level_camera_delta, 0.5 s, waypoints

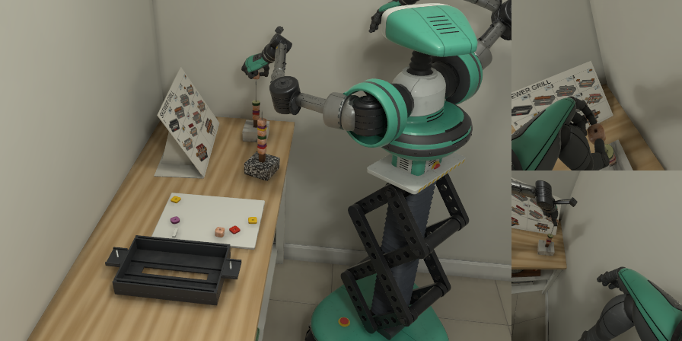R 463 706 1928, 0 100 0, -66 0 75, 96, tips 15 -12 123, 21 106 124, 4 106 125, -13 107 122, -28 104 102. L -4 909 2009, 5 93 37, 99 1 -16, 13, tips 18 -27 107, 18 -66 108, 6 -45 63, -10 -42 56, -22 -42 51. Base. Camera 1182, 0 56 83, 100 1 0

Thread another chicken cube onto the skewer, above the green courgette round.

R500500500 L500555502500500500487t501487494i502514493m500500500r500500500l500500500
